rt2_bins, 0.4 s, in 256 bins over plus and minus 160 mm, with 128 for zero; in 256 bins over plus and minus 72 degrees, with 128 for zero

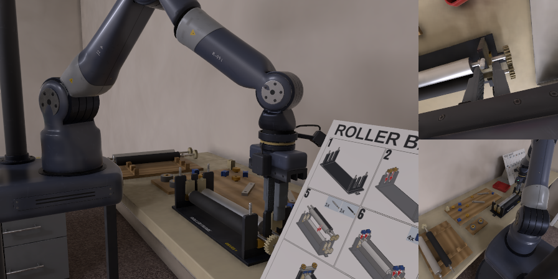R 342 -452 84, 0 1 -100, 0 -100 -1, 16. Base. Camera -94 -979 337, 48 86 -17, 87 -49 0

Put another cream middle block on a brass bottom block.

0 129 128 120 128 128 128 235 128 128 128
